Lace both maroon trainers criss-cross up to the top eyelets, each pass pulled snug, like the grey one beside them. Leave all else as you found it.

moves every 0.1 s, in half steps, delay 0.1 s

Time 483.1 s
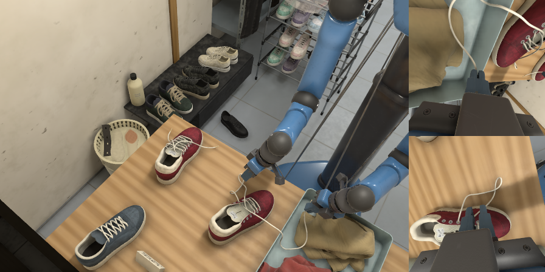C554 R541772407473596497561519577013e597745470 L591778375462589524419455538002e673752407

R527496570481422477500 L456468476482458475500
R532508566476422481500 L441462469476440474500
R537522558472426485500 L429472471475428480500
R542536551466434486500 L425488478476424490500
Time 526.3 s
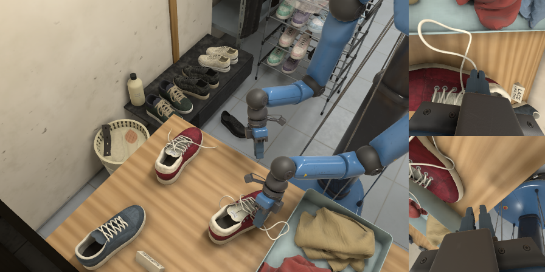C554 R554779428512588455489547588013e611752496 L547780360477587456434453442002e638743402

L502496501478486482500
L503496502481486481500
L502496501481486481500
L501496503481488481500
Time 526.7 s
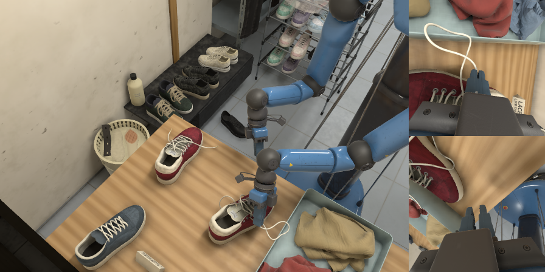C554 R554779428512588455489546588013e611752496 L548779360497580440433454442002e629738405

L500498504482488484500
L498500503487492490500
L496504502
L495504501
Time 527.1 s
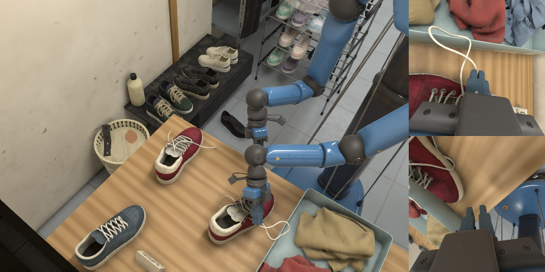C554 R554779428512588455489547588013e611752496 L547779361507574433433454442002e623734406

L495504501
L494502506502500501500
L493502508503502502500
L491504506508506507500
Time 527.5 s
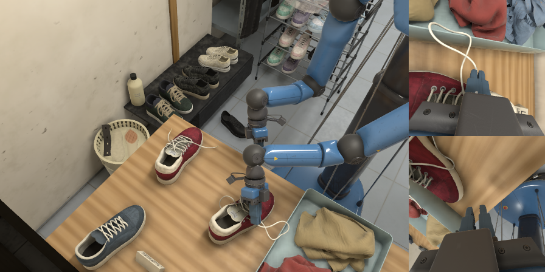C554 R554779428512588455489546588013e611752496 L546780362506574433433454442002e622733407

L491506504512510512500
L492504505509506508500
L494502506
L491500506
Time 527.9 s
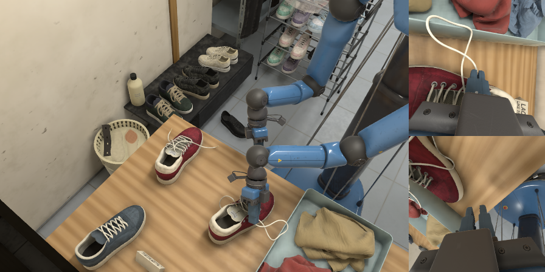C554 R555779428512588455489546588013e611752496 L544781363499579438433454442002e624734406

L491502506502502501500
L495504504511508509500
L498506499518512516500
L501504498513510513500
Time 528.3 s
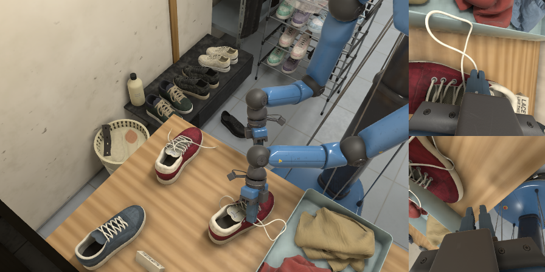C554 R554779428512588455489547588013e611752496 L542782364491583444433454442002e627737405

hold
hold
hold
hold
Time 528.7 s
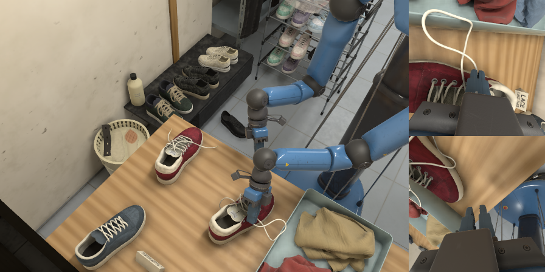C554 R554779428512588455489547588013e611752496 L543782364489583446433454443002e629738405

hold
hold
hold
hold
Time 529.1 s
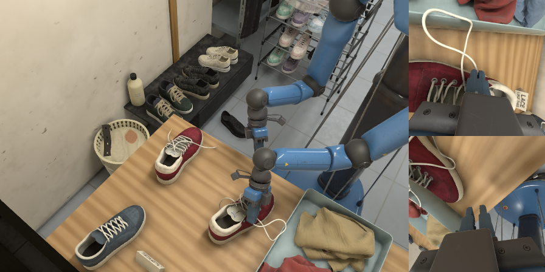C554 R554779428512588455489547588013e611752496 L543782364489583446433453443002e628738405

hold
L500500500500500500511
hold
hold
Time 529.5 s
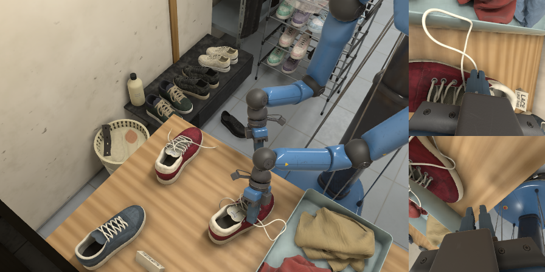C554 R554779428512588455489547588013e611752496 L543782364489583446433453443002e628738405

hold
hold
L500500500
hold
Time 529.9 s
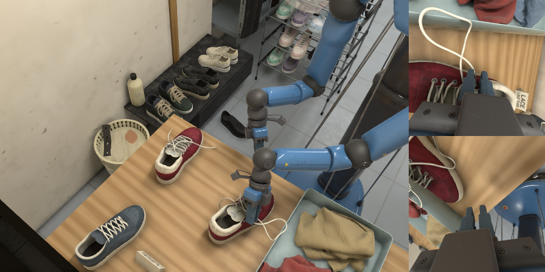C554 R554779428512588455489547588013e611752496 L543782364489583446433454443013e628738405

L502490508
L506474518503502499500
L531466519511514493500
L567466513524534484500
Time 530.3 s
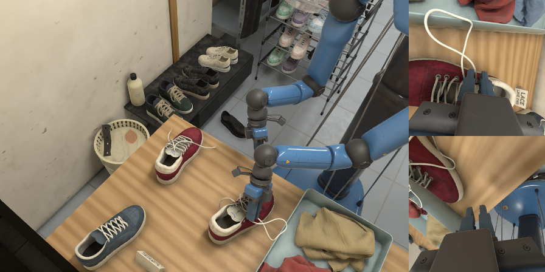C554 R554779428512588455489547588013e611752496 L545777367488586450429457444013e631739405

L596470504530550481500
L607472501531562484500
R495492492506508501500 L604478502530570490500
R483482482519522504500 L596486507526574495500
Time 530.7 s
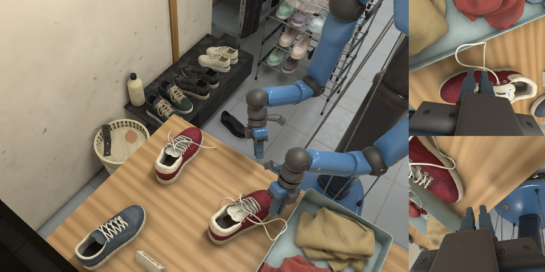C554 R554778427511589456491545589013e610752495 L567771368481595477406476474013e648747402

R465470465529536510500 L589500512525574501500
R453458446534544521500 L580514515525574508500
R458462430531518533500 L570526519525570517500
R473476421526472542500 L560534520523560523500
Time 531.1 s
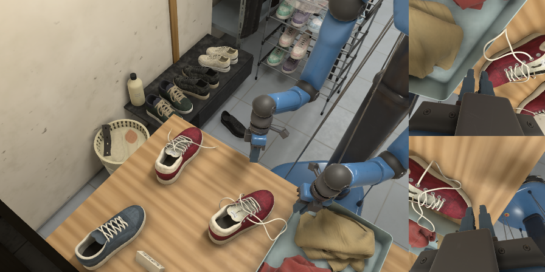C554 R546771418492596475509526596013e603750487 L582772371472596504406472518013e660750402

R486492426524438538500 L547532519520546524500
R493500438524426531500 L532524517515530518500
R495506446524422526500 L515512509507514511500
R499508448523422523500 L505504503
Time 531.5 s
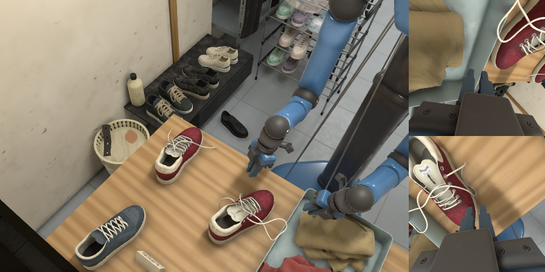C554 R544770401474595485453501588013e598746472 L592779374461588527421453540013e673752407

R499508448523422523500
R499508448525422524500
R502508447528422524500 L500500500
R502506447529424522500
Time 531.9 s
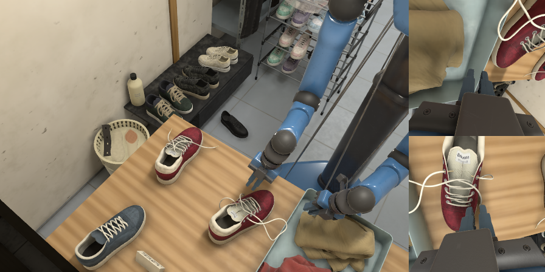C554 R543772391467593485417478552013e598745467 L592779374461588527421453540013e673752407

R500506451529424522500
R500506451530424523500 L500500500500502500500
R500508451532424524500
R501506449532426524500
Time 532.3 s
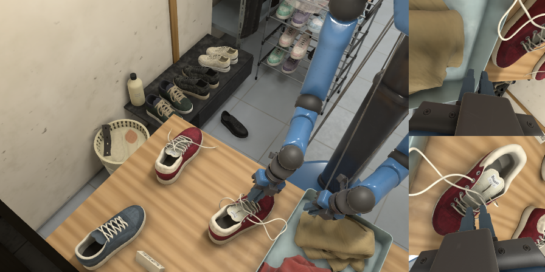C554 R543774380459590485410458492013e598741460 L592779375461588527421453540013e673752407

R500506453530432523500
R501506461528442519500
R500502469519456514500
R500502481514470508500
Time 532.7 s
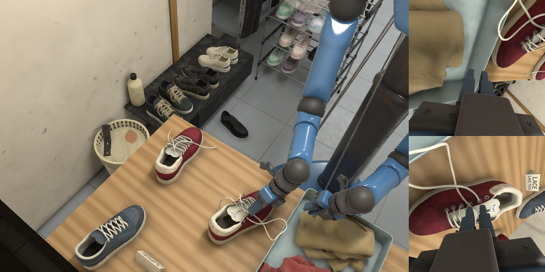C554 R543775370453587484433453442013e598738454 L592779374461588527421453540013e673752407

R501500491507484504500
hold
R500500500
R500500500500500500500
R499500502500500500503
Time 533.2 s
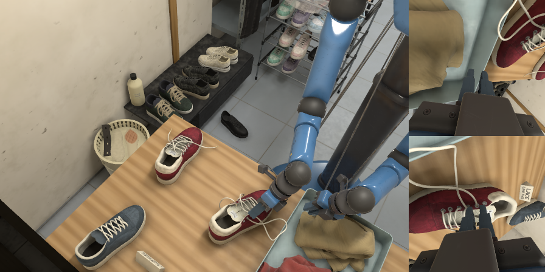C554 R543776368452586483441454434013e598737453 L592779375461588527421453540013e673752407

R490500505500502500500
R473500509500506500500
R458498512499508502500
R450500514501508503500
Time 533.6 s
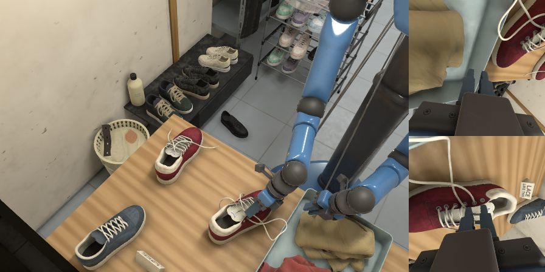C554 R538776370451586484439453436016e596737452 L592779374461588527422453540013e673752407

R459504510502506501500
R479512499500504500500
R498516499
R511514505
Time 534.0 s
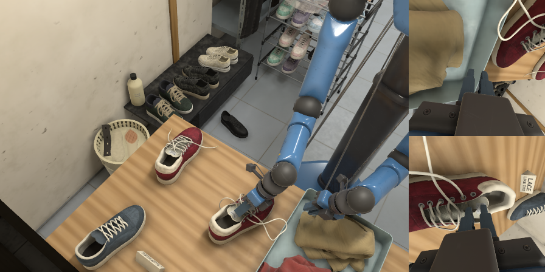C554 R532778371450586486437453438016e594736451 L592779374461588527421453540013e673752407

R515512509
R514510511
R509508508
R504506505
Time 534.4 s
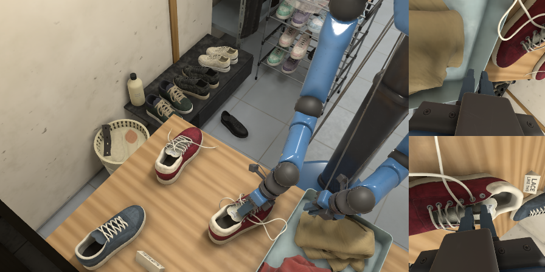C554 R535780372450585486437453438016e596738454 L592779375461588527422453540013e673752407

R500506500
R498508496
R496506495
R498504496
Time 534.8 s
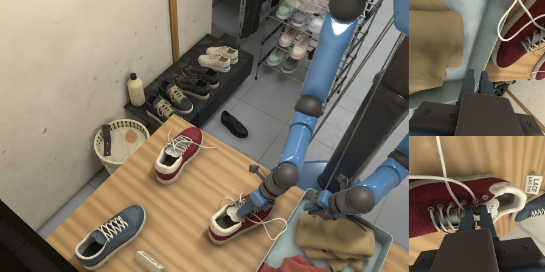C554 R535782372450585486437453438016e596738454 L592779374461588527421453540013e673752407

hold
hold
R500500500500500500485
hold
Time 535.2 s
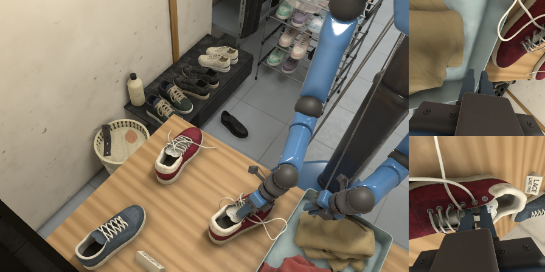C554 R535782372450585486437453438016e596737453 L592779374461588527421453540013e673752407

hold
hold
hold
hold
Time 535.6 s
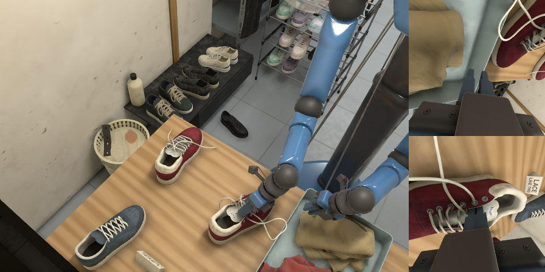C554 R535782372450585486437453438002e595737453 L592779374461588527421453540013e673752407

hold
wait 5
R499500502
R498500503
R497500505502500501500
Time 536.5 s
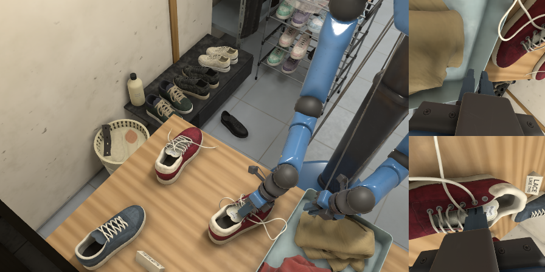C554 R534782372450585486437453438002e595737453 L592779374461588527421453540013e673752407

R497496505508506507500
R499494506512510514500
R499492506516512517500
R498492508516514517500
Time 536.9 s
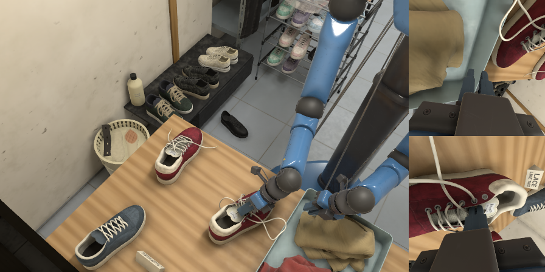C554 R534782373444582494438453437002e596736451 L592779374461588527421453540013e673752407

R497488512506514509500
R499482518498514499500
R495478527
R491474539
